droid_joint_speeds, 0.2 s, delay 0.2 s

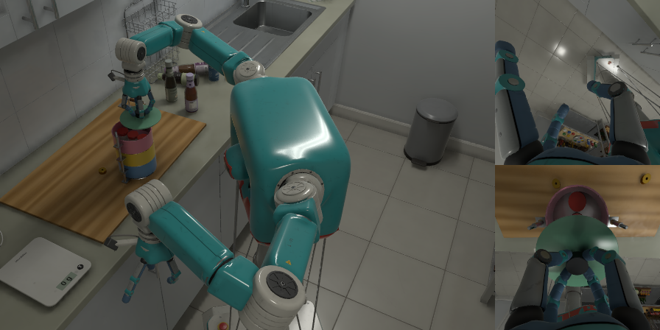R joints 76 78 -54 116 104 -100 -133, 393 -315 270, 0 0 -100, -99 -17 0, 26, tips 0 -20 123, 19 0 122, 0 19 123, -20 0 123. L joints 78 87 -52 119 -70 101 5, 363 344 299, 0 0 -100, 67 -74 0, 43, tips 0 28 123, 96 0 109, 0 -28 123, -96 0 108. Torso joints 523. Base. Camera 319 1006 1167, -16 -74 -66, -98 19 2

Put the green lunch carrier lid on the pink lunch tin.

[-0.12, -0.04, -0.06, -0.26, -0.18, 0.05, -0.28, 0.92, 0.000, 0.000, 0.000, 0.000, 0.000, 0.000, 0.000, 0.000, 0.000, 0.000, 0.000, 0.000, 0.00, -0.01, 0.00, 0.00, 0.00, 0.00, 0.00, 0.66, 0.000, 0.000, 0.000, 0.000, 0.000, 0.000, 0.000, 0.000, 0.000, 0.000, 0.000, 0.000, 0.000, 0.000, 0.000, 0.00]
